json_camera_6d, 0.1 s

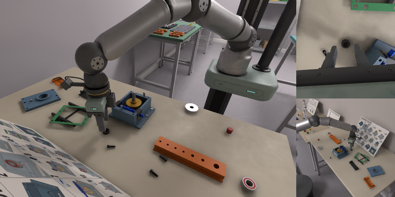R -148 81 516, -4 81 59, -2 -59 81, 39. Base. Camera 421, 4 -81 -59
{"arm": {"position": [-0.148, 0.081, 0.516], "rotation": [-0.999, -0.015, -0.041, -0.024, -0.587, 0.809], "gripper": 0.039}, "base": [0.000, 0.000, 0.000]}

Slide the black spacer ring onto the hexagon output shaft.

{"arm": {"position": [-0.148, 0.089, 0.523], "rotation": [-0.999, -0.015, -0.041, -0.024, -0.587, 0.809], "gripper": 0.039}, "base": [0.000, 0.000, 0.000]}
